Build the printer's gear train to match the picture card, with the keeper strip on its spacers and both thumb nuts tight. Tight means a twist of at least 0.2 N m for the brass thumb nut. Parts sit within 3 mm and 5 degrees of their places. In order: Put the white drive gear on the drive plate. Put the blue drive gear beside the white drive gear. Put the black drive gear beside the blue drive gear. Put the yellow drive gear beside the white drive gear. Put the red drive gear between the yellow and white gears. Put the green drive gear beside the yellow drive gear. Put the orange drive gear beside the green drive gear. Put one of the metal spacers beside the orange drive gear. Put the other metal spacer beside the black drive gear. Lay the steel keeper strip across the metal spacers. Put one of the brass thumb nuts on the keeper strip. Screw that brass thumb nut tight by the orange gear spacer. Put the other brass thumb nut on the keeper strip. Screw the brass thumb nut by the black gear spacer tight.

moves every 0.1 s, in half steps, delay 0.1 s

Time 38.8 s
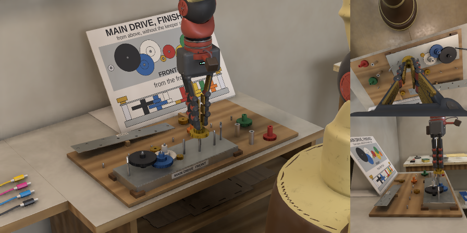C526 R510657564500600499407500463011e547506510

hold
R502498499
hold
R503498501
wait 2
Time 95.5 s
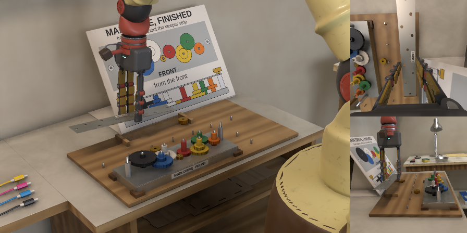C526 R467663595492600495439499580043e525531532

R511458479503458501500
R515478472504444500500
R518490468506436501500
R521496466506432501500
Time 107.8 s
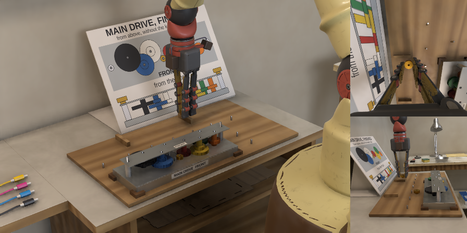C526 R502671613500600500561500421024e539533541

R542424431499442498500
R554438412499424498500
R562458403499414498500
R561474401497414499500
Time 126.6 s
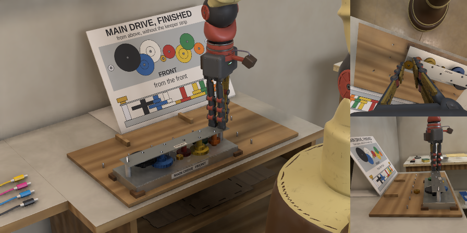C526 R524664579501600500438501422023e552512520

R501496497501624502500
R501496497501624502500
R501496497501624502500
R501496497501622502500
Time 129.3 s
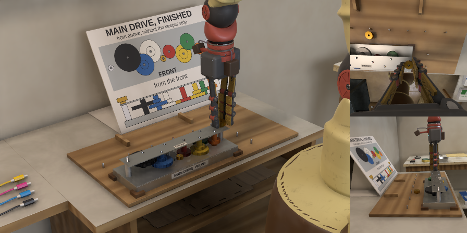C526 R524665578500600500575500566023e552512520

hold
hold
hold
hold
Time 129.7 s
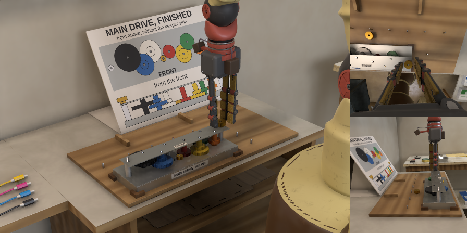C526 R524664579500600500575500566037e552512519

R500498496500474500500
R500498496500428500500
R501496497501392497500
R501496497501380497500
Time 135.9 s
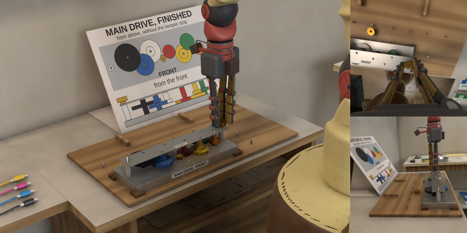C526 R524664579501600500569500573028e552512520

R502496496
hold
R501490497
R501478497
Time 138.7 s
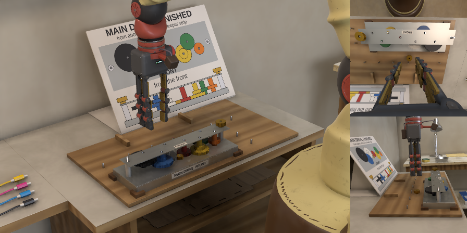C526 R483661574500600499424500435042e532518518

R502532499
R502518499501500502500
R502506499
hold
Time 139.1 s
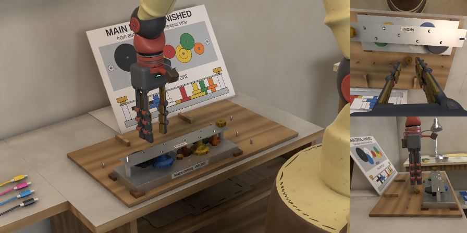C526 R482669574500600499426500433042e530522520

hold
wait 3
R503498498
hold
hold
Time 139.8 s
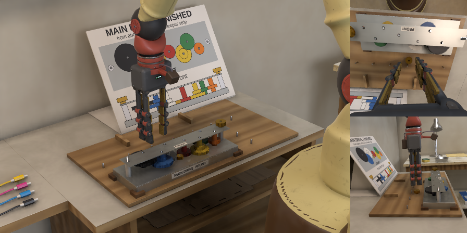C526 R482670574500600500426500433042e529522520

hold
R502504499
R502514499
R502522499
R500526500
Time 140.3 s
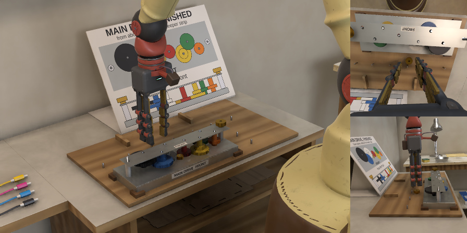C526 R483671574500600500426500433042e529523521

R501524497
R501522497500500500500
R502518499
R502514499500500500460
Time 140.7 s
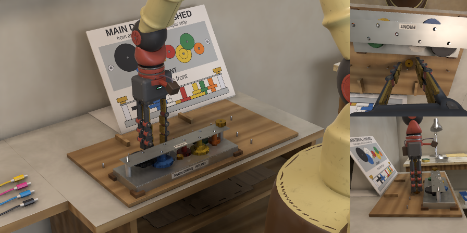C526 R482677574500600499426500433042e527527523

R502510499500500500460
R502506499500500500460
Re487500510
R502498499501500502464
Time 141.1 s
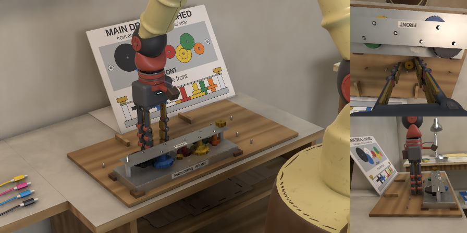C526 R482680574501600499426500433037e526529524

hold
R501496497500500500500
hold
hold
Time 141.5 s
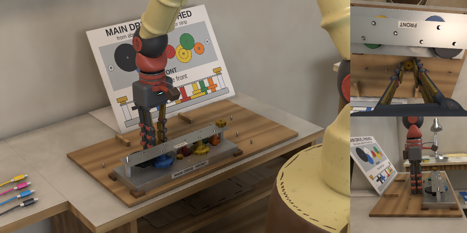C526 R483680574500600499426500433024e526528525

hold
hold
R502484499
R502468499
R502442499
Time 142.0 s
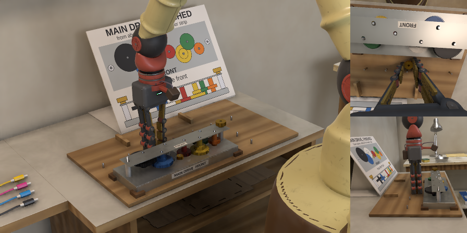C526 R482680574500600499426500433024e526528524

R503422498
R501410497500498500500
R501412494499494498500
R498426489499478498500
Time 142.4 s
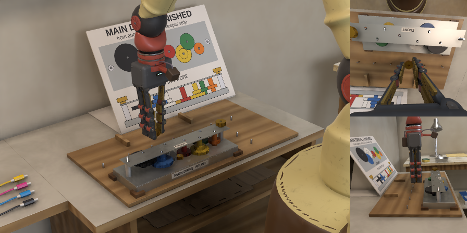C526 R482665574500600500426500433024e531519519

R494444483499458498500
R490466473500436500500
R488480465500418500500
R486490459500406500500
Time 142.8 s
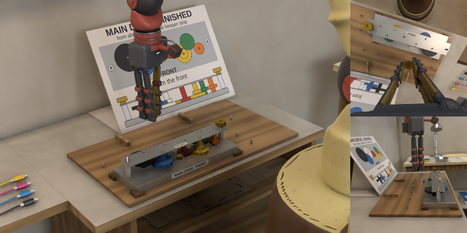C526 R481654571501600500448500415024e533513513

R485496457500400500500
R485498457500398500500
R485496457500398500500
R488496458498400501500
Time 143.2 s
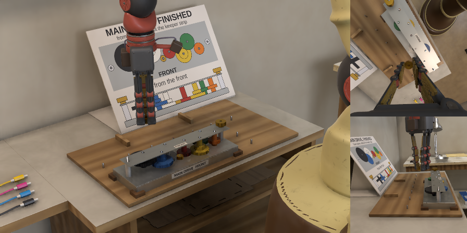C526 R478653562501600500516500401024e533511509

R486496459498400501500
R486498459500400500500
R486498459500398500500
R486498459500398500500
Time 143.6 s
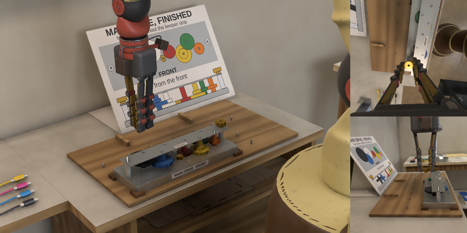C526 R474653554501600500577499437024e531510504

R486496459498398501500
R486496459500400500500
R486496459500402500500
R488496462500410500500
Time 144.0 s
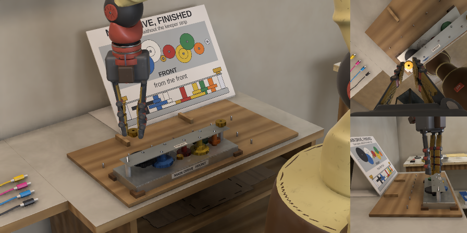C526 R471653545501600500600499505024e530509500

R490498469498422501500
R493502478498442501500
R496508486498460501500
R500520493500478500500
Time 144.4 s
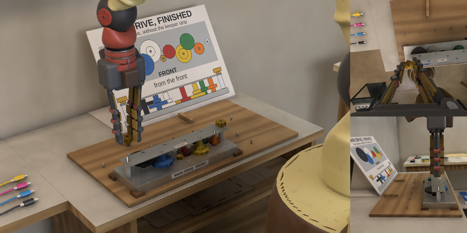C526 R468653539500600500582499557024e529508497

R501528497500490500500
R502526499
R503514501
hold
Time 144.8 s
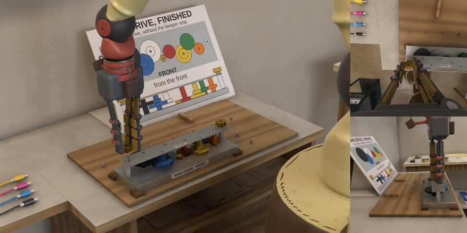C526 R468659538501600500575499566024e526511498

R504498500
hold
hold
hold
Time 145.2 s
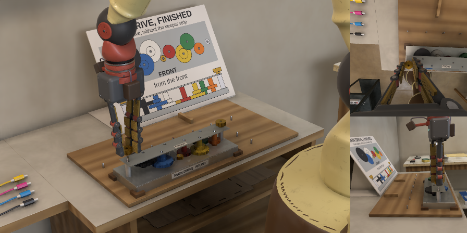C526 R468660537501600500576499566024e526511498

hold
hold
R504496502
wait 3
R503498501
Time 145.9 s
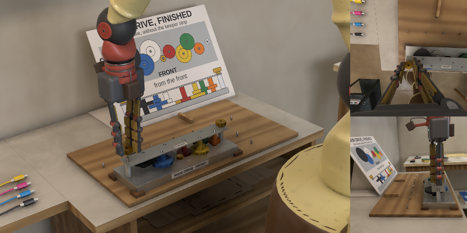C526 R468660538501600500576499566024e526511499

R503502501
R503506501
R503508501
R503508501
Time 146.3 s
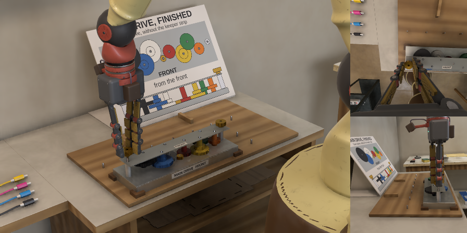C526 R468661538501600500576499566024e526512499

R503506498
R503504501
hold
R503496501
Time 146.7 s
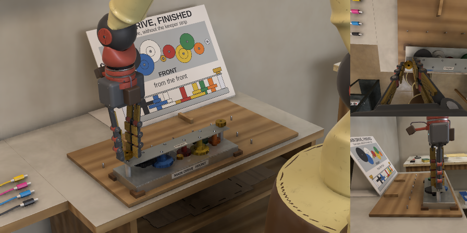C526 R468663538501600500576499566024e525513500

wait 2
R503502501
R503506501
R504506500
R503500501500506500500
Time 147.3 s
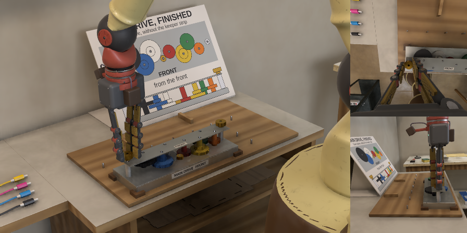C526 R468664538501600500576499566024e524513500

R503500501500548500500
R503500501501594502500
R503500501501618502500
R503500501500622500500
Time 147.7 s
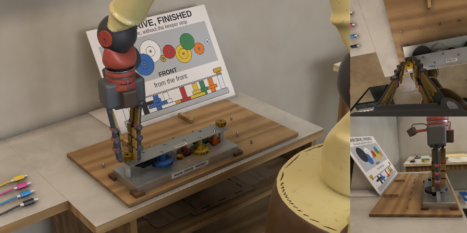C526 R468664538500600500593499538024e524514500

R503500501500624500500
R503500501501624502500
R503500501501624502500
R503500501499624503500
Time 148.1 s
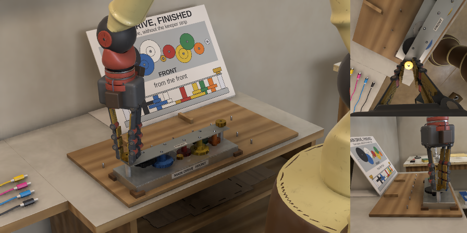C526 R468664538501600501588500453024e524514500

R503500501499624503500
R503500501501624502500
R503500501501624502500
R503500501501624502500
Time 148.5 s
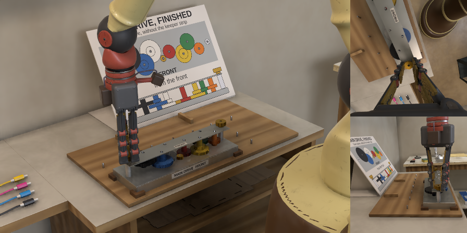C526 R468664538501600500519500402024e524514500

R503498501501624502500
R503498501501624502500
R503498501501624502500
R503498501501622502500
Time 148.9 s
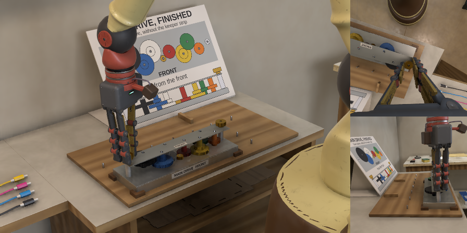C526 R468664538501600500436501423024e524514500

R503498501501622502500
R503498501501622502500
R503498501501624502500
R503498501501624502500
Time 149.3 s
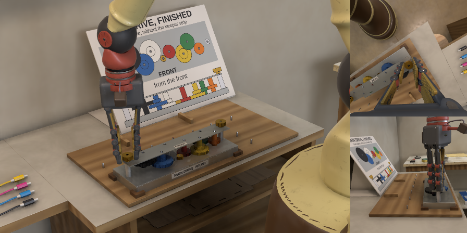C526 R468664538501600500400501501024e524514500

R503498501501622502500
R503498501501622502500
R503498501501624502500
R503498501501624502500
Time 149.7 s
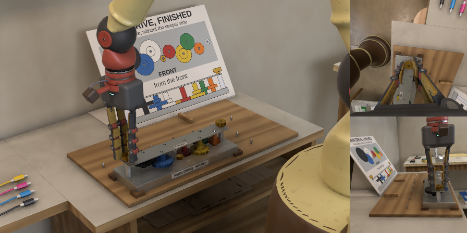C526 R468664538501600500437501578024e524514500

R503498501501622502500
R503498501501614502500
R503498501503574501500
hold
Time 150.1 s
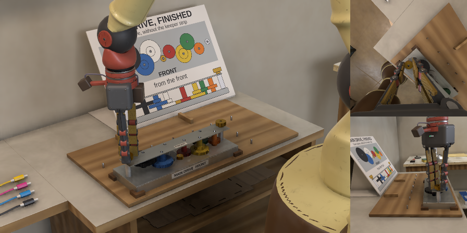C526 R468664538501600500519500598024e524514500

hold
R503498501500500500500
hold
hold
R503498501500500500512
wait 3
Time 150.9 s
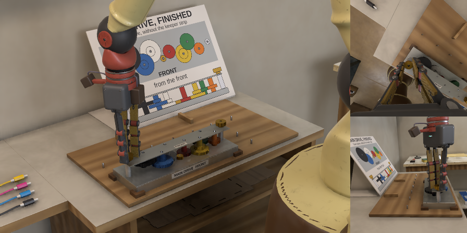C526 R468664538501600500531499595024e524514500

hold
hold
R503496501500492500500
R503496501500452500500
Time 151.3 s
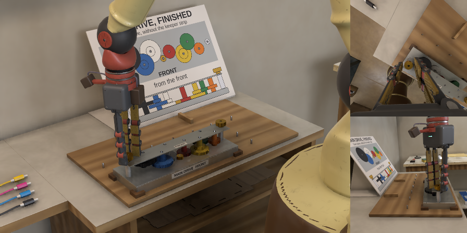C526 R468664538501600500531499595036e524514500

R503496501500406500500
R503496501500382500500
R503496501500378500500
R503498501500376500500
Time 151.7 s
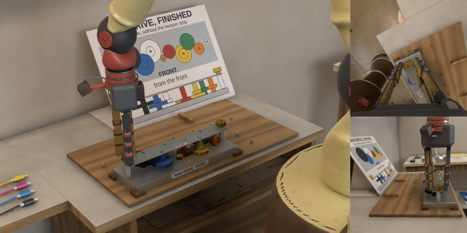C526 R468664538501600501466500594036e524514500

R504498500499376498500
R504498500499378498500
R503496501500378500500
R503496501500378500500
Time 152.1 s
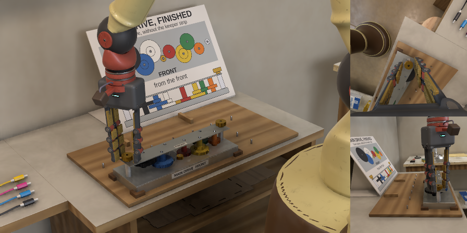C526 R468664538501600500406501533036e524514500

R503496501500376500500
R503498501499376498500
R503498501499378498500
R503496501500378500500
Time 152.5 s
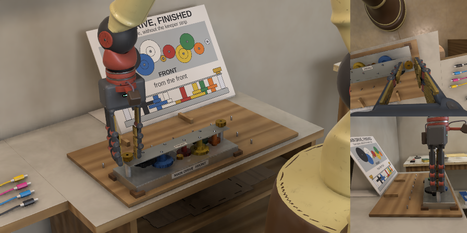C526 R468664538501600500415501447036e524514500

R503496501500378500500
R503496501500378500500
R502498499500376500500
R503496501500376500500
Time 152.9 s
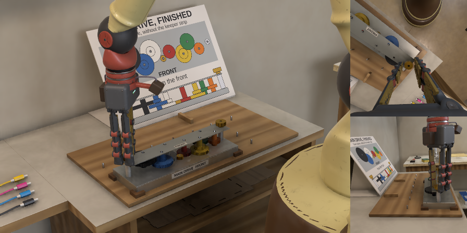C526 R468664538500600500486500401036e524514500

R503496501502378499500
R503496501502378499500
R502498499500378500500
R503498501499376498500
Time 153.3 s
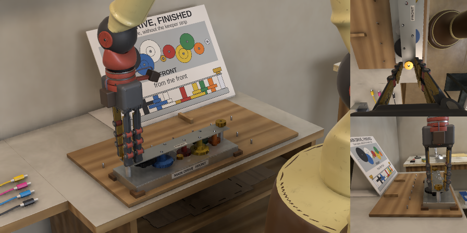C526 R468664538501600501568500427036e524514500

R503496501500376500500
R503496501500378500500
R504496500500378500500
R503498501500378500500
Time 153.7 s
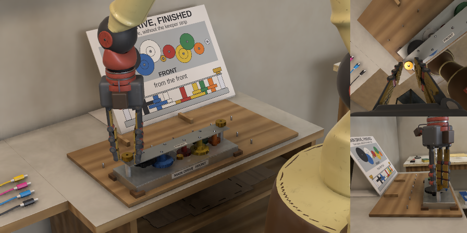C526 R468664538500600500600499507036e524514500

R503496501500386500464
R503496501500426500500
R502496499500470500500
hold
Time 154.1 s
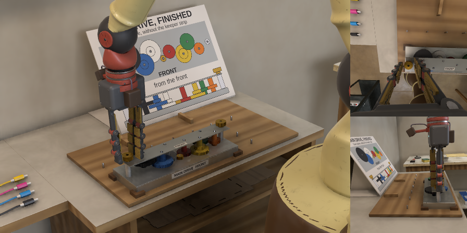C526 R468664538500600500575500566035e524514500

hold
hold
hold
hold
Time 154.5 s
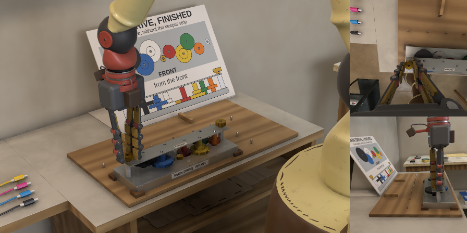C526 R468664538500600500574499567024e524514500

R503496501500508500500
R503496501500550500500
R503496501500594500500
R503496501501618502500
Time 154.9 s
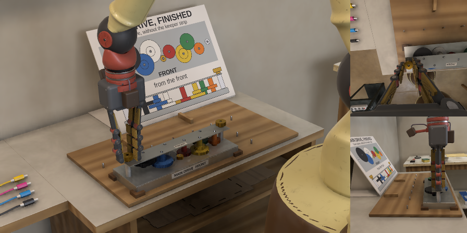C526 R468664538501600500588499548024e524514500

R503496501501622502500
R503496501501624502500
R503496501498624501500
R503496501499622503500
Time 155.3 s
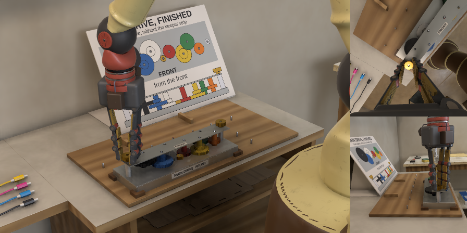C526 R468664538501600501593499463024e524514500

R503496501501622502500
R503496501501624502500
R503496501501624502500
R503496501501622502500
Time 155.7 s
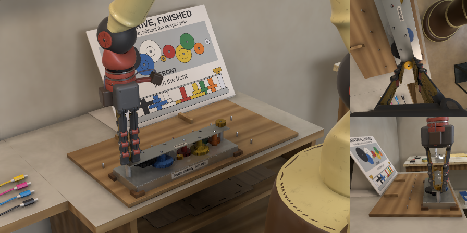C526 R468664538501600501530500404024e524514500

R503496501501622502500
R503496501501624502500
R503496501501624502500
R503496501501622502500
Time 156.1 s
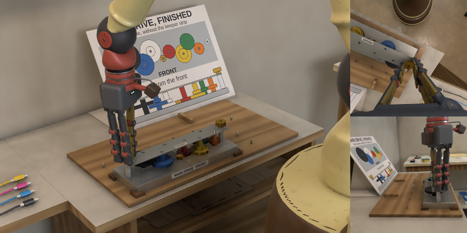C526 R468664538501600500445501417024e524514500

R503496501501622502500
R503496501501624502500
R503496501501624502500
R503496501501622502500
